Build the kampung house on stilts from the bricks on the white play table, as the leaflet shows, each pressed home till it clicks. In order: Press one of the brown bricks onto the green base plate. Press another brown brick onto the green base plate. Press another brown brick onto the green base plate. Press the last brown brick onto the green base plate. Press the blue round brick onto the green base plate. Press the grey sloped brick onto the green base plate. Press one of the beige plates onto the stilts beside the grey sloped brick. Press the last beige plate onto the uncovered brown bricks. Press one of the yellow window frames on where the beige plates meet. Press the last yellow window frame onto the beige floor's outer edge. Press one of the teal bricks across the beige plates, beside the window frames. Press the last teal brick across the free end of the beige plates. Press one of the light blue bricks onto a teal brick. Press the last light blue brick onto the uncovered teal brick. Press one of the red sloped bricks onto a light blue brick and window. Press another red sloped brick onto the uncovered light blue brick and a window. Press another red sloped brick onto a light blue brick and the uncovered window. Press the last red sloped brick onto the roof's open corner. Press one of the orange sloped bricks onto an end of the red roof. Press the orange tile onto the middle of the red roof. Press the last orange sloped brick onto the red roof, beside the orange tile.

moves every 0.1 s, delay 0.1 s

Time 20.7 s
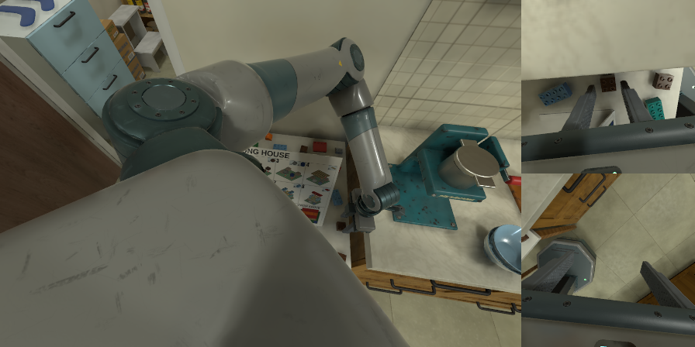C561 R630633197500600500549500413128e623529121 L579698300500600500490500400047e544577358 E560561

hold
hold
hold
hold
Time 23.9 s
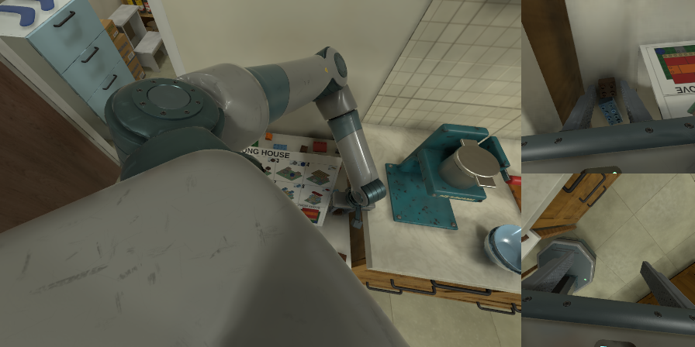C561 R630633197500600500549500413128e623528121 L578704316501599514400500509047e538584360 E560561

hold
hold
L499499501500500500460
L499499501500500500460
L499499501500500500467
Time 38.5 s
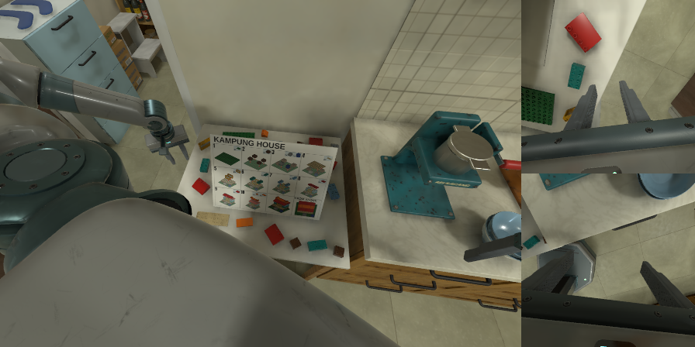C559 R631625256500600500583500444128e658526182 L421676366495599512408500461043e368553327 E534558

L533499430496499498504
L536499429495499498500
L540500431495498498500
L548501437495498498500
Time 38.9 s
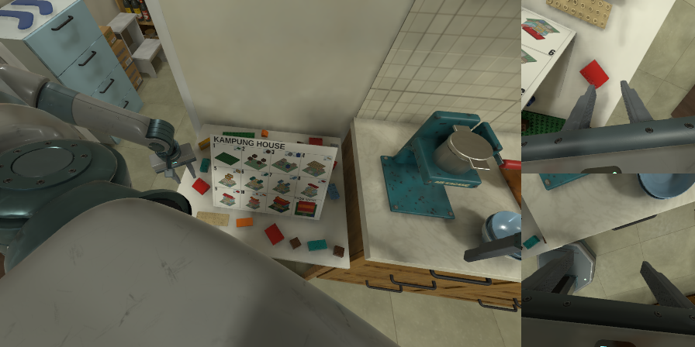C559 R631625257500600500583500444128e658526182 L432675343497600508409500459047e369555329 E534558

L555502445495499498500
L563503454496499498500
L567505462496499498500
L570506467
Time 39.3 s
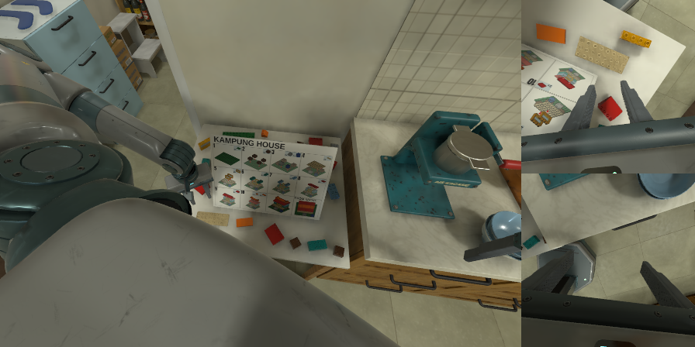C559 R631625257500600500583500444128e658526183 L451676323499600503409500458047e382564341 E534558

L572506470
L572506470e588548533
L572505471e591543526
L572505471e593539518
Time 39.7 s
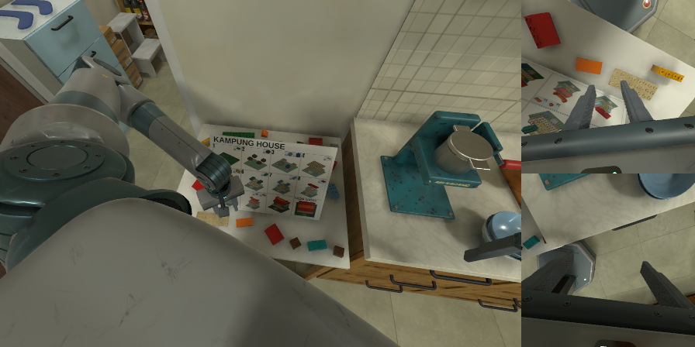C559 R630625256500600500583500444128e657526182 L478679311499600500410500457047e417585357 E534558

L572505472
L572506472
L571506472
L571507472
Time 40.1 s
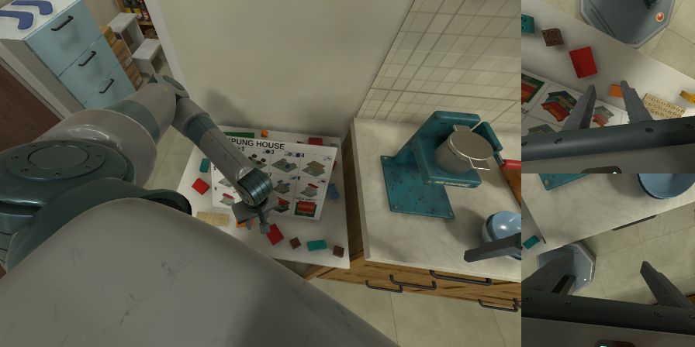C559 R630625256500600500583500444128e657526182 L504681302499600500410499457047e448598359 E534558

L568510472
L560515476
L546521481
L528522489
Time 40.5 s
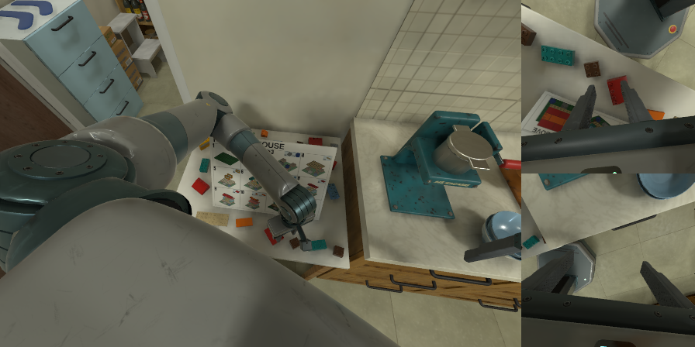C559 R630625256500600500583500444128e657526182 L527685293499600500410499457047e472606353 E534558

L513519495
L503511498
hold
L499501500
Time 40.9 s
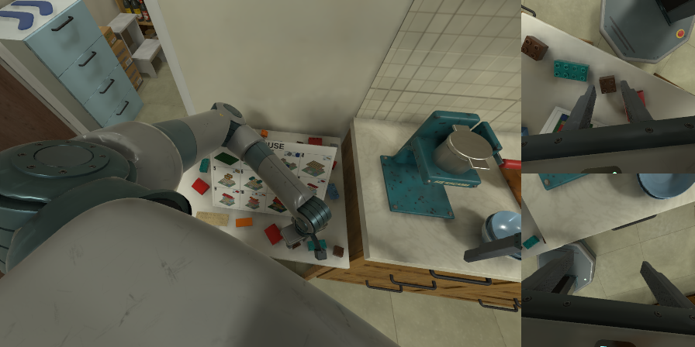C559 R630625256500600500583500444128e657526182 L532691290499600500410500457047e475609350 E534558

hold
hold
hold
hold
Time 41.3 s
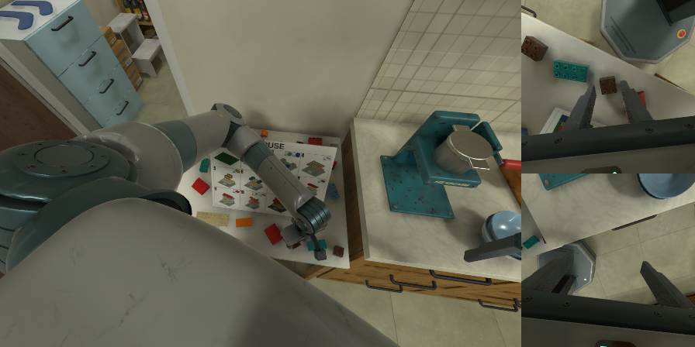C559 R630625256500600500583500444128e657526182 L532692291500600500410500457047e474609350 E534558

L498499500
L497499501
hold
hold
hold
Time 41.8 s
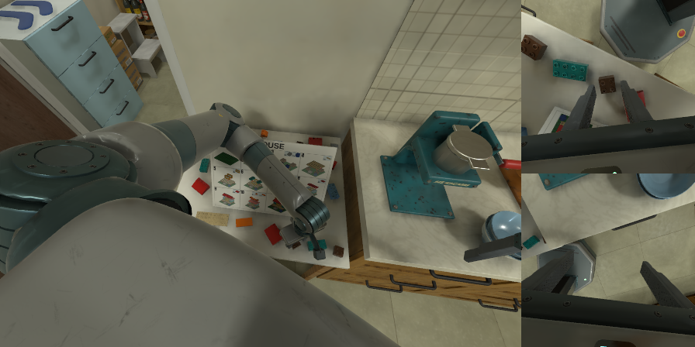C559 R630625256500600500583500444128e657526182 L532691291500600500410500457047e474609350 E534558

L500505499500499499500
L501510499
L500513499
L500512499500499500500
L499510499
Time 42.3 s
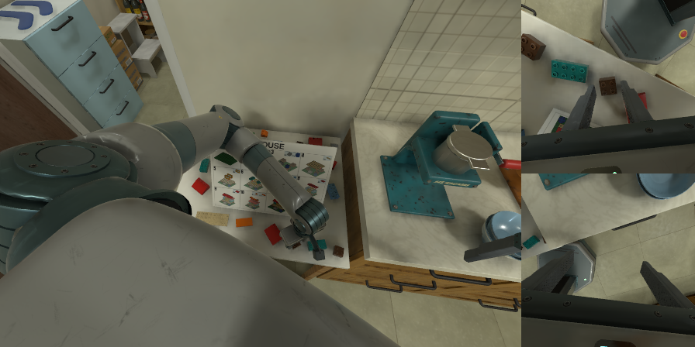C559 R630625256500600500583500444128e657526182 L532694291500600500410500456047e473610349 E534558

L499507500
L499504500
Le501497502
hold
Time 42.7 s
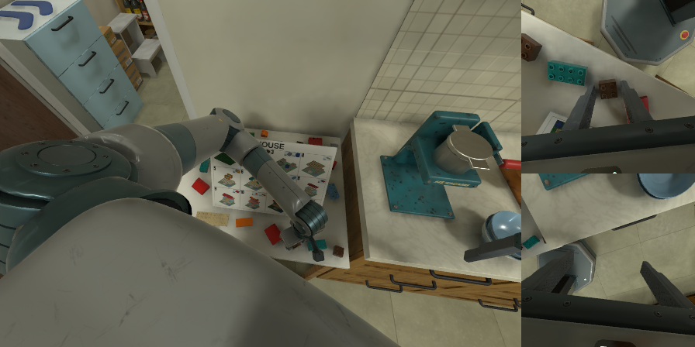C559 R630625256500600500583500444128e657526182 L532697291500600500410500456047e473611348 E534558

L499499500500500500460
L499499500500500500460
L499499500500500500460
L499499500500500500490
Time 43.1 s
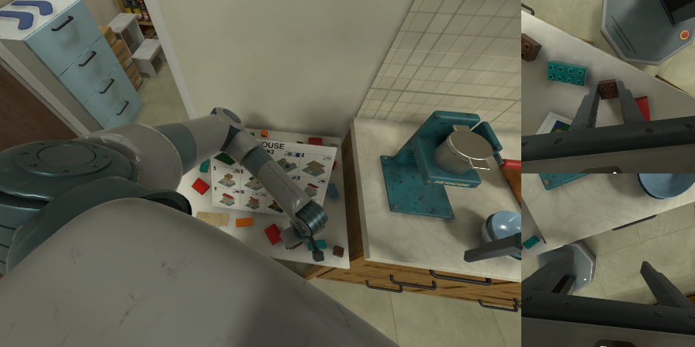C559 R630625256500600500583500444128e657526182 L532697291500600500410500456031e473611348 E534558

L499499500500500500490
L499499500500500500490
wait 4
L498491500
L498479500
L499459500
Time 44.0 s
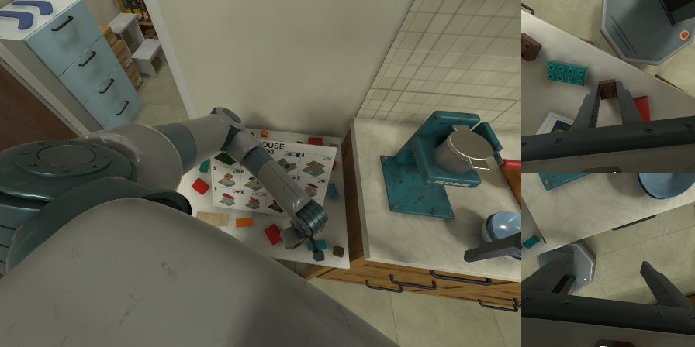C559 R630625256500600500583500444128e657526182 L532696291500600500410500455030e473610349 E534558

L499443499
L499430499e513466519
L499424499
L499422500
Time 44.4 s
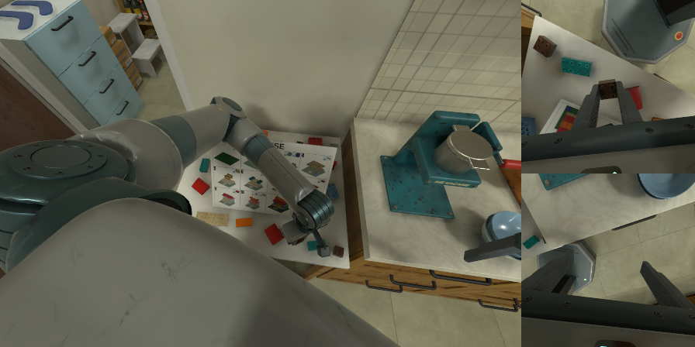C559 R630625256500600500583500444128e657526182 L532680291500600500411500455030e476604353 E534558

L498421500
L496422503
L493424508
L485433521
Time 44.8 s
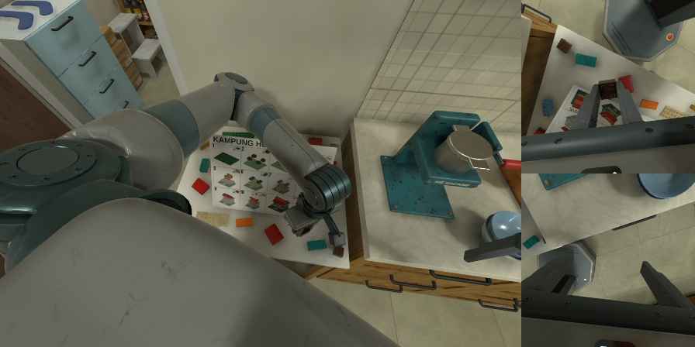C559 R630625256500600500583500444128e657526182 L532652291500600500410501455030e482589359 E534558

L476444536
L467461550
L462476560
L459487564
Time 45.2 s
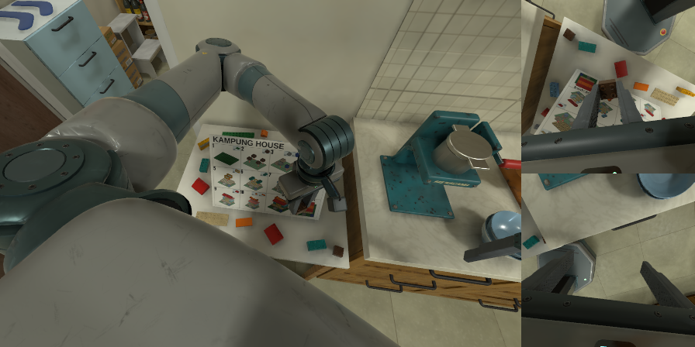C559 R630625256500600500583500444128e657526182 L525632302500600500410500456030e471572367 E534558

L459491566500500500500
L459492566
L459491566
L459492566
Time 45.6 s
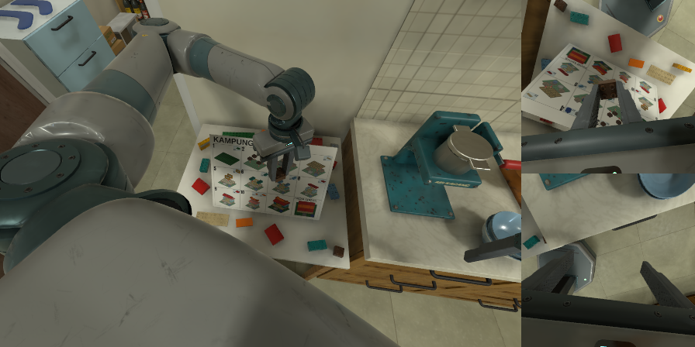C559 R630625256500600500583500444128e657526182 L512628324500600499410500456030e440565369 E534558

L459492566
L459492566501501500500
L459491566501503500500
L459492566501505500500
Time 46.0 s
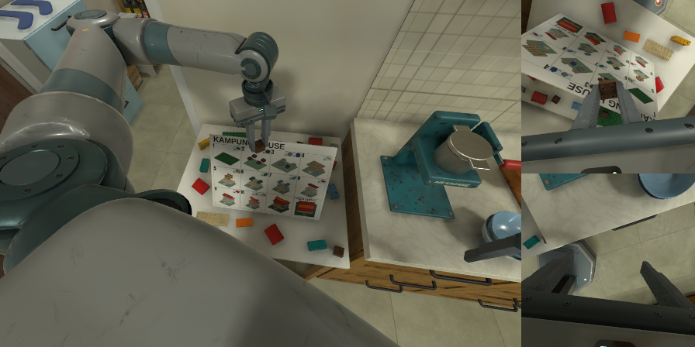C559 R630625256500600500583500444128e657526182 L498625348500600499410500456030e414559363 E534558

L459492565501507500500e465487483
L459496565501508500500
L459500565501510500500
L460511563501511500500
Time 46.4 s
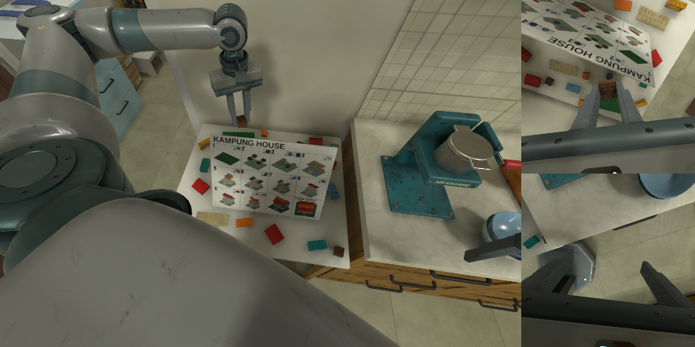C559 R630625256500600500583500444128e657526182 L484623371500600499407500462030e400555356 E534558

L461521561501511501500
L463534556502511501500
L466544550502512500500
L472556541502512500500
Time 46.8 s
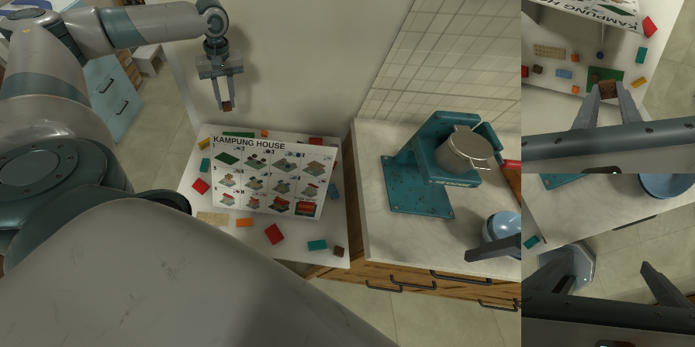C559 R630625256500600500583500444128e657526182 L470629393500600499403500475030e395556353 E534558

L478564532501512500500e510518504
L487572520501512500500e514520506
L493575510502511500500e517524507
L499578502502511500500
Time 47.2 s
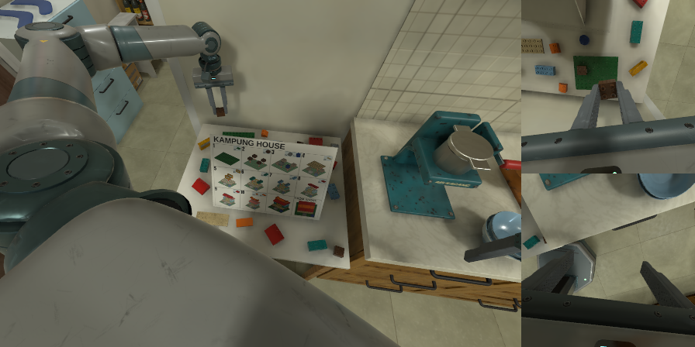C559 R630625256500600500583500444128e658526182 L461650406500600499401500489030e397562353 E534558

L501576499501510500500
L502569498501508500500
L501559498501506500500
L501542498
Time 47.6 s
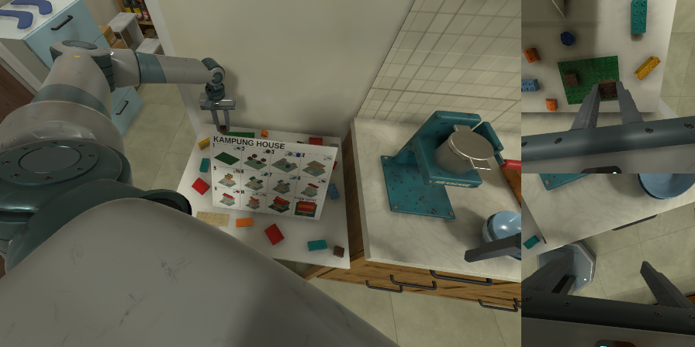C559 R630625256500600500583500444128e657526182 L461676407500600500400500501030e404572355 E534558

L500527498501502500500
L501513498
hold
hold
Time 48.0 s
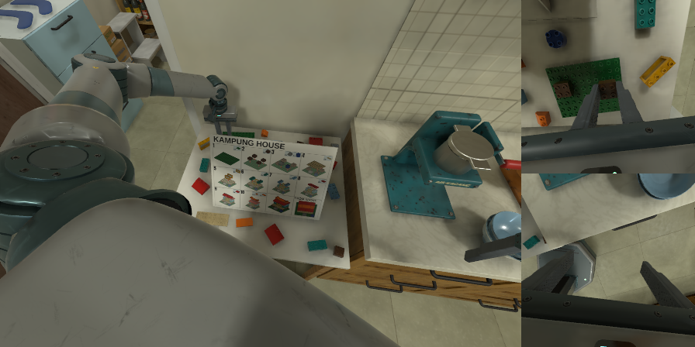C559 R630625256500600500583500444128e657526181 L461688406500600500400500504030e407578355 E534558

L500499499
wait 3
L501498499
hold
hold
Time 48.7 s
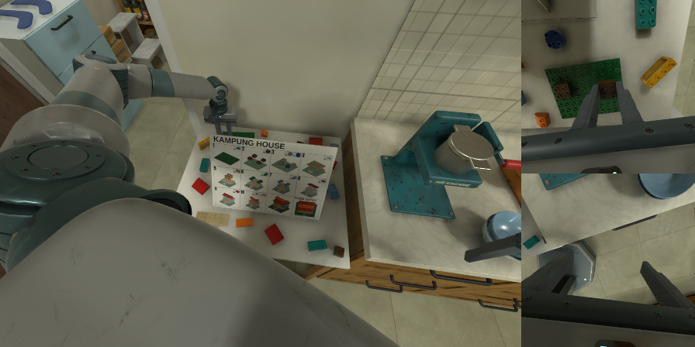C559 R630625256500600500583500444128e657526182 L461689406500600501400500504030e407578355 E534558

hold
L500507498
L500514497
L500516497
L500512499
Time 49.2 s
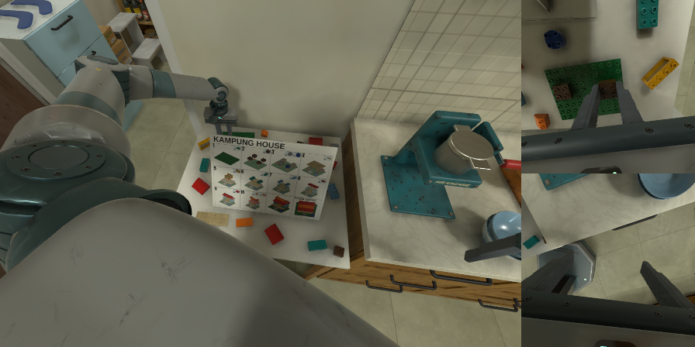C559 R630625256500600500583500444128e657526182 L461691406500600500400500504030e408579355 E534558

L499507499
L499505499
L498502499
L497500499
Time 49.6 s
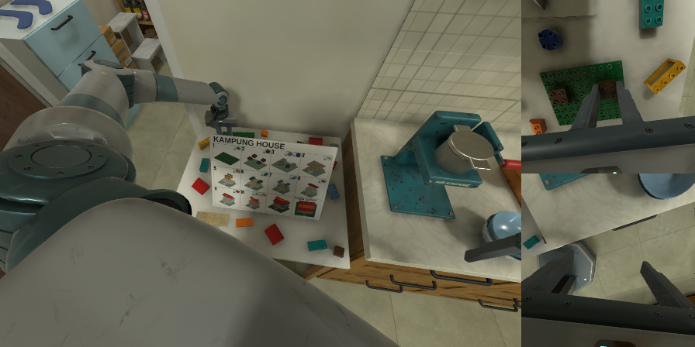C559 R630625256500600500583500444128e657526182 L461695406500600501400500504030e410581355 E534558

L498500501
L501500502
L503499501
L504499498
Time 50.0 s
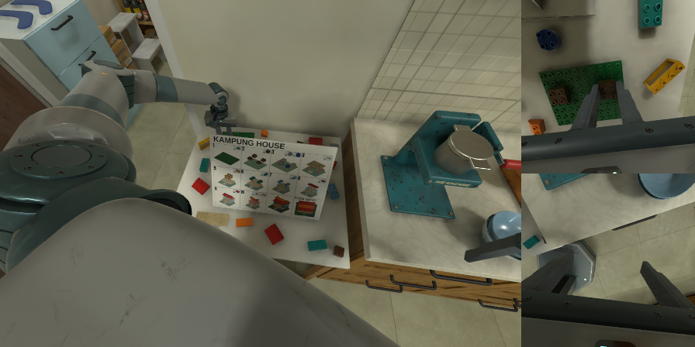C559 R630625256500600500583500444128e657526182 L461695406500600500400500504030e410581355 E534558

L502499496
L499500495
L497502497
L498505499
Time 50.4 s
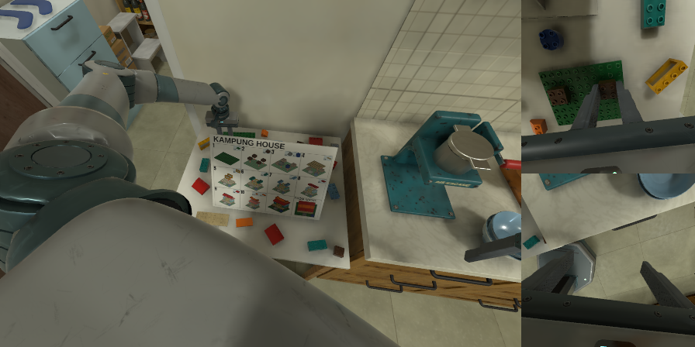C559 R630625256500600500583500444128e657526182 L462695406500600501400500504030e410581355 E534558

L498507500
L499509500
hold
hold
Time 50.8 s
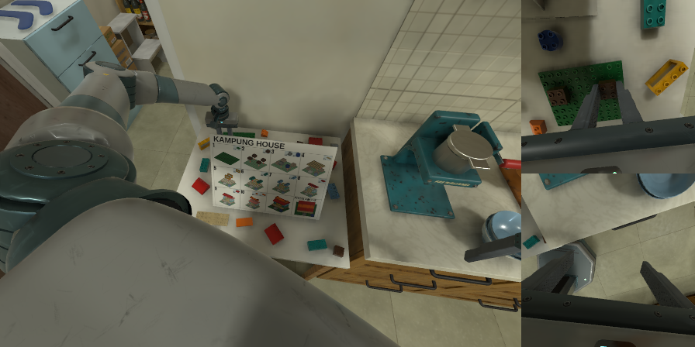C559 R630625257500600500583500444128e657526182 L461696406500600501400500504030e410582356 E534558

L498503500
L498500500
L498499500
hold
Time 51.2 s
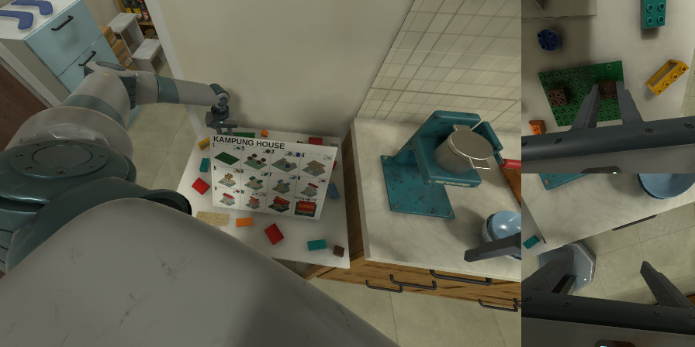C559 R630625257500600500583500444128e657526182 L461696406500600501400500504030e410582356 E534558

hold
hold
hold
L500499499500500500510
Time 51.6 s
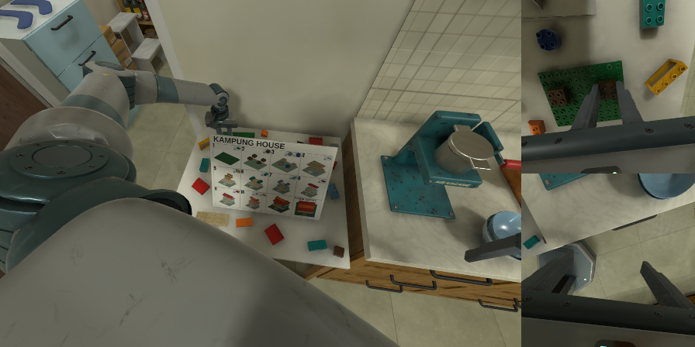C559 R630625256500600500583500444128e657526182 L461696406500600501400500504030e410582355 E534558

L500499499500500500508
hold
hold
L500497499
L500490499e501493503
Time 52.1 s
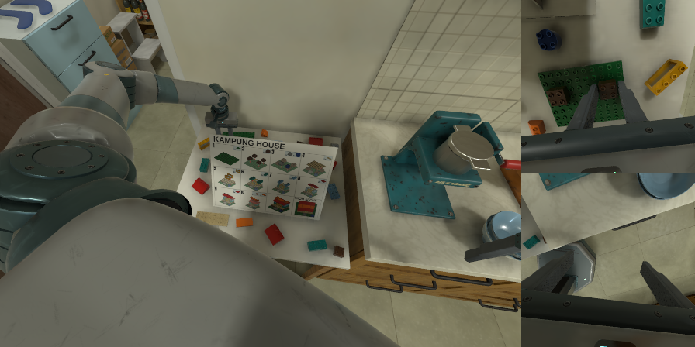C559 R630625256500600500583500444128e657526182 L461696406500600500400500504038e410582355 E534558

L500479500500499500500
L500460500500498500500
L499443499500496500500
L499429499500494500500
